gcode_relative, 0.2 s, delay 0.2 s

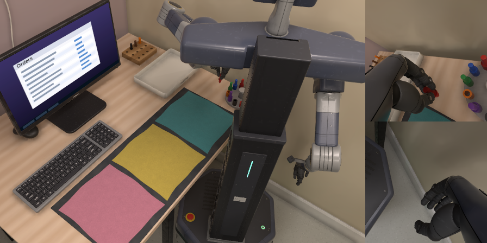R 62 -290 503, -30 0 -95, 95 0 -30, 30, tips 15 24 125, 21 69 125, 4 69 125, -12 70 122, -28 72 109. L 322 123 856, 2 3 -100, -95 -31 -3, 2, tips 14 -37 124, 24 -53 126, 6 -55 125, -10 -42 56, -22 -42 51. Base. Camera -862 182 1843, 66 6 -74, 13 -99 4

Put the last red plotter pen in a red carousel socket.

T1 G91 G1 X0.0 Y-0.4 Z-0.2 A0.0 B0.0 C0.0 S29.5
T2 G91 G1 X-16.0 Y-31.1 Z-0.3 A0.0 B-0.1 C-0.7 S0.0
